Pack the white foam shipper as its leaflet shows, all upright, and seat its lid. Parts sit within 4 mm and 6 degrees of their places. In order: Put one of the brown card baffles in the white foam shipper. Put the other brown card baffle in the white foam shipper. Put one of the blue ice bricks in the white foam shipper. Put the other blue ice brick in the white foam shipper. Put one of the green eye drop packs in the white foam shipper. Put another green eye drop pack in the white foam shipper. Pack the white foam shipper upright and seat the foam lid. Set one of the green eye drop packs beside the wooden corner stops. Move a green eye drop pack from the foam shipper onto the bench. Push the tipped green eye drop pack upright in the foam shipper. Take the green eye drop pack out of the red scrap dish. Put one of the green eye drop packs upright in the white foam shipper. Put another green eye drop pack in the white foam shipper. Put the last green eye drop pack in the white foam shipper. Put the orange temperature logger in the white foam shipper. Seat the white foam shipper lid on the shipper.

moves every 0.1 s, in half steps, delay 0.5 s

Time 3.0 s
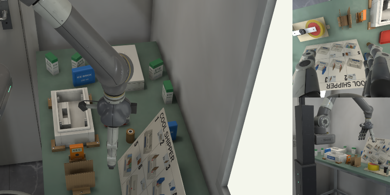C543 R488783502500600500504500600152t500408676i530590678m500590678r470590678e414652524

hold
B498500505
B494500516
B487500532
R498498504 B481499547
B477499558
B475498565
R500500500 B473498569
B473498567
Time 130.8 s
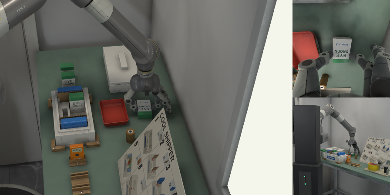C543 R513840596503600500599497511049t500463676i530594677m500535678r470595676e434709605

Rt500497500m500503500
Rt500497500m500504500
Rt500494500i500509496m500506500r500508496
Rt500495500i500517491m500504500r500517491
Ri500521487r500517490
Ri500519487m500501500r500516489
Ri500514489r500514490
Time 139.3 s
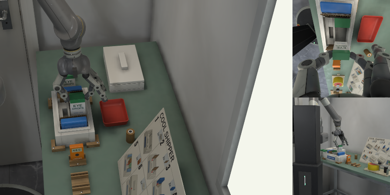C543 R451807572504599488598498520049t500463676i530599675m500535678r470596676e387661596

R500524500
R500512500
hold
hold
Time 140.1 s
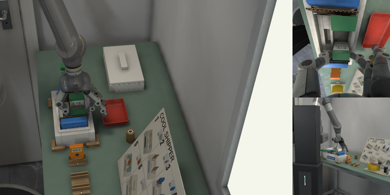C543 R451824571505599488598498520048t500463675i530599675m500534678r470596676e403669599

R500486500t500496500m500503499
R498472501t500492500i500507496m500507500r500508496e471488503
R497456509t500494500i500515491r500517490e453480505
R494448523i500516490r500520487e440476503
R484460551503500501500i500514490r500516489e437484510
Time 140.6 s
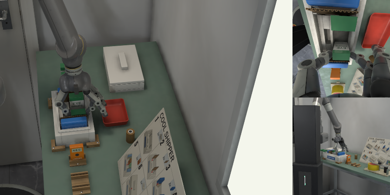C543 R451824571505599488598498520052t500461676i530599675m500536678r470596676e403669599

R476478580506500501500i500511491r500512491e442492517
R473492597506500501500i500509492r500508494
R472498602506498501500r500506495
R469500602507498503500
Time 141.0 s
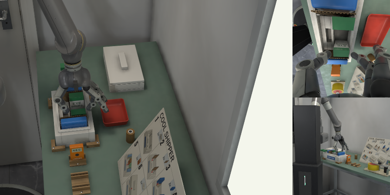C543 R451818572505599488598498520063t500455676i530605671m500542678r470603672e397666599

R469500602508500502500i500502499
R469500602508500502500r500501499
R470502601509500503500
R474514591e477520527
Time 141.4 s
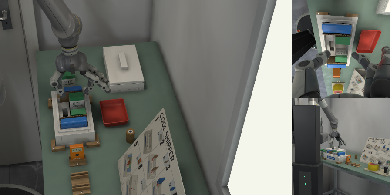C543 R446812588505600492598497520066t500454676i530621660m500543678r470621660e384664602

R477524577506498501500e483528533
R485528550
R494526520503500501500
R501516504
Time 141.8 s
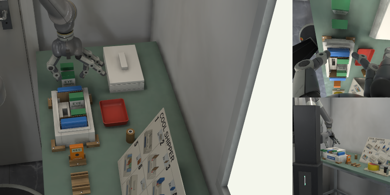C543 R439812611504600496598497520066t500454676i530625656m500543678r470624657e375666607

hold
hold
hold
R501508497
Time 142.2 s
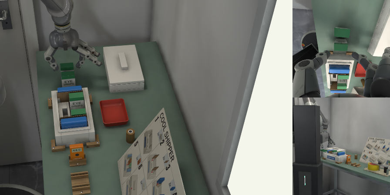C543 R434816628503600499598498521066t500454676i530625657m500543678r470624657e371671613

R500520500
R500534500
R500542500
R500536500
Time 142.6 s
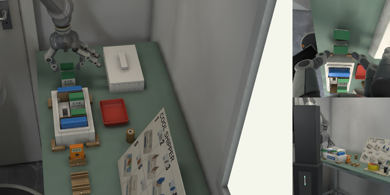C543 R434819628502600500598498521066t500454676i530625657m500543678r470624657e373672614

R500524500
R500510500
hold
hold
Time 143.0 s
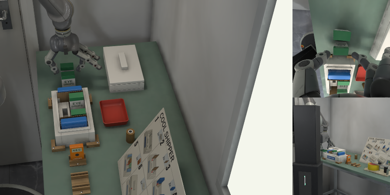C543 R434823628502600500598498521066t500454676i530625657m500543678r470624657e375675616

hold
hold
Rt500505500m500495500
hold
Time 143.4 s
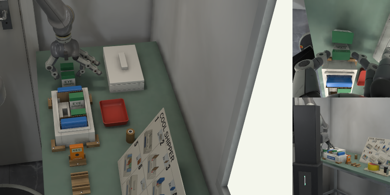C543 R434829628502600500598498521066t500454676i530625657m500543678r470624657e378678618

Rt500505500m500495500
Rt500505500m500495500
Rt500505500m500495500
Rt500505500m500495500
Rt500500501m500494500
Rt500502500m500495499r500499501
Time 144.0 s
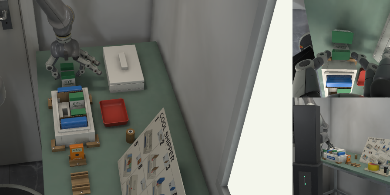C543 R434829628502600500598498521060t500457676i530625657m500540678r470624657e378678618

Rt500505499i500497503m500492498r500496504
Rt500509498i500492507m500489497r500493506
R500494500i500492507r500492506
R500482500t500510498i500491507m500488497r500492506
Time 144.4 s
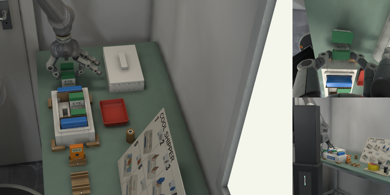C543 R434829628502600500598498521052t500461676i530625657m500536678r470624657e378678618

R499462498i500491507r500492506
R497436499t500509498i500493505r500492505
R501418494i500494504r500492505e460456461
R505406485i500497502r500492505e463452450
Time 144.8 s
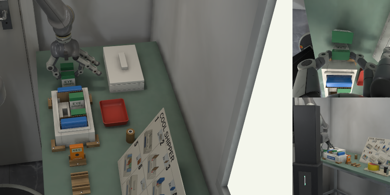C543 R434829628502600500598498521050t500461676i530622660m500534678r470621660e378678618

R511412466i500497502r500492505e477450443
R521428441i500497502r500492505e493454442
R528452419r500492504e511462447
R531478408e526472456
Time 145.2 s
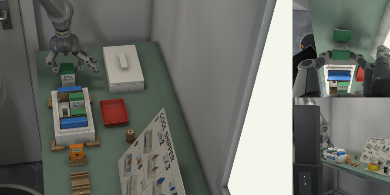C543 R434820628502600501598497521049t500462676i530611668m500534678r470611668e374673614

R532494403e535480465
R532498400e538486470
R531500405e537488473
R528502415e537492476
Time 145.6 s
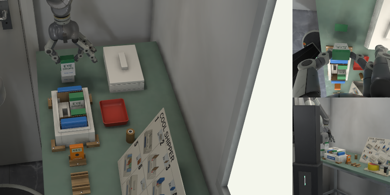C543 R437802621503600501598497521049t500462676i530607671m500534678r470601673e369661602

R521506434e532498486
R511512459e523504499
R505512482
hold
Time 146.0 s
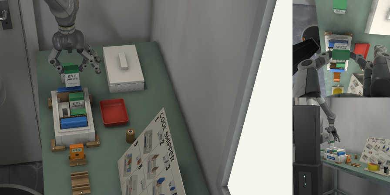C543 R443799600502600501598498521049t500462676i530606672m500534678r470596676e376656592

hold
R500500500
hold
R502506499
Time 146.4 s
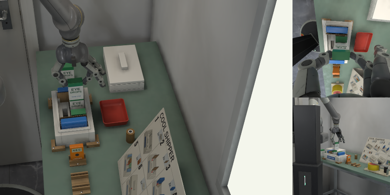C543 R448800585502600501598498521049t500462676i530606672m500534678r470596676e383655589

R502516499
R500532500
R500548500
R500556500
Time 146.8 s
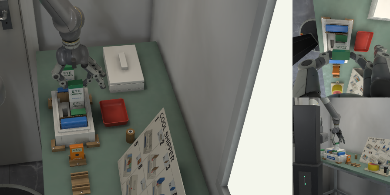C543 R448801585502600500598498521049t500462676i530606672m500534678r470596676e384656589

R501556502
R501554504
R498552504
R497544502
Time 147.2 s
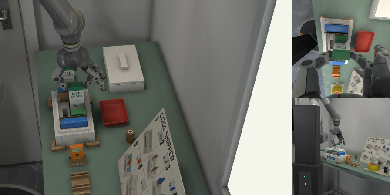C543 R448805585502600500598498521049t500462676i530606672m500534678r470596676e387658591

R498530501e525518505
R500516500e514510503
R500506500e507504500
Re503502498
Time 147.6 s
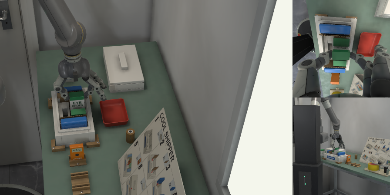C543 R449817585502600500598498521049t500462676i530605672m500534678r470596676e397664596

hold
hold
Rt500504499m500494499r500499500
R500500500t500501500m500499500r500499500
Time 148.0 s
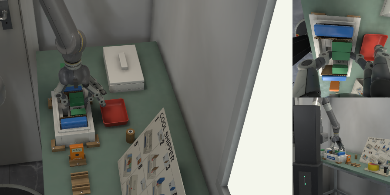C543 R448825585502600500598498521048t500462676i530605672m500534678r470596676e402668598

Rt500499500m500501500r500501500
R500498500t500497500m500502500r500501500
R500486500t500496500m500503500
R498472501t500492500i500505496m500508500r500508496
R496456508i500510493r500517490
R493446522t500496500i500512492r500521486
